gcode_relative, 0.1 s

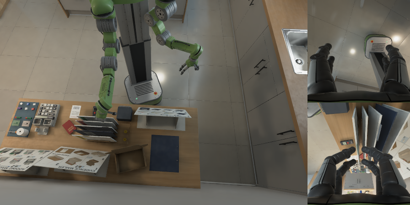R 554 -414 1085, -14 -32 -94, 92 -39 0, 13, tips 18 -15 146, 18 15 147, -18 15 147, -18 -15 147. L 334 361 986, 0 0 -100, 0 -100 0, 126, tips 18 74 147, 18 -74 147, -18 -74 147, -18 74 147. Base. Camera 986 -162 2199, -35 11 -93, 30 95 0

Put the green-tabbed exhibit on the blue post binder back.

T1 G91 G1 X0.0 Y-0.7 Z-0.3
T2 G91 G1 X0.0 Y-0.7 Z0.2
M100 (base) -0.2 0.7 0.2
